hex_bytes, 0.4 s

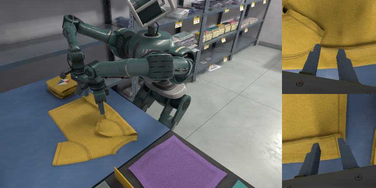R -309 561 848, 0 100 1, -79 -1 62, 33. L -189 558 701, 2 100 0, -36 1 93, 30. Base. Camera 1416, 0 56 83, 100 0 0

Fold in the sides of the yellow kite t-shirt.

9428647A6809801533B2899D68C79F8207C6B81B90800800800
